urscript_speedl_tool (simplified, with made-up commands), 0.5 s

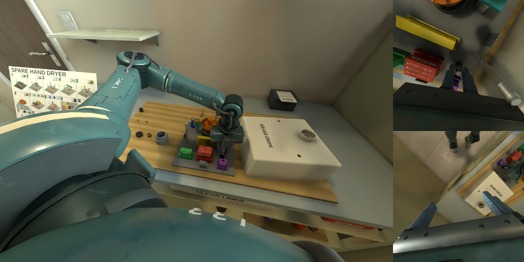R 347 47 92, 0 100 0, -74 0 67, 110. L 108 422 332, 1 100 -1, 100 -1 -3, 20. Base. Head 42 43. Camera 481, 0 68 73, 100 0 0

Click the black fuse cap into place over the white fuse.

right: speedl(in_tool([0.000, 0.000, 0.000, 0.00, 0.00, 0.00]), a=5)
right: rq_move(0)
left: speedl(in_tool([0.000, 0.001, -0.056, 0.00, 0.02, 0.00]), a=5)
left: rq_move(209)
set_base([0.000, 0.000, 0.000])
set_head([0.00, 0.00])
